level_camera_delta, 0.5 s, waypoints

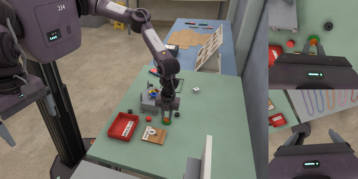R -281 351 357, 0 100 0, -53 0 -85, 110. L 129 677 712, 0 100 0, 94 0 -34, 24. Base. Camera 711, -3 58 82, 100 5 0

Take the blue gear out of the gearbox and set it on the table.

R500500500500500500500 L494437518 B500500500
